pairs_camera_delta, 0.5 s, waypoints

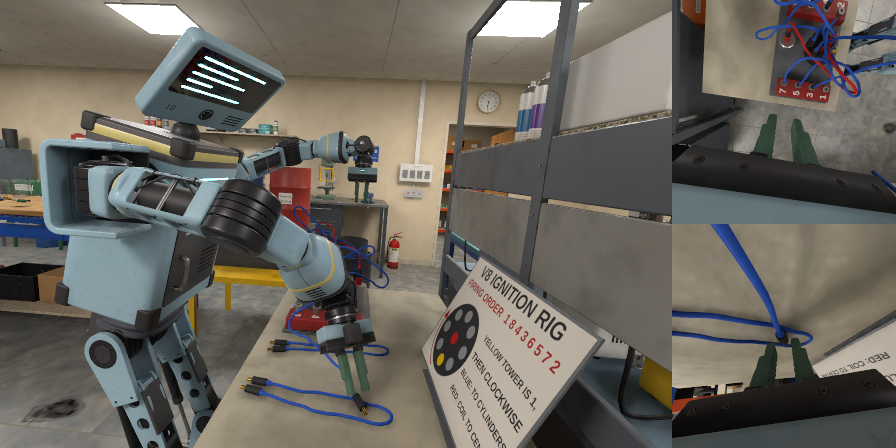R 42 321 649, 22 88 -42, 90 -2 43, 21. L 95 -94 1253, -8 99 -10, -99 -7 13, 21. Base. Camera 455, 5 -99 -16

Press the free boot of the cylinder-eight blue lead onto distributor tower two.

R: position x=+2 y=+18 z=+0 rotation rx=+2.9 ry=-0.1 rz=+1.3 | L: position x=+0 y=+0 z=+1 | base forward=+0 left=+0 turn_left=+0.0
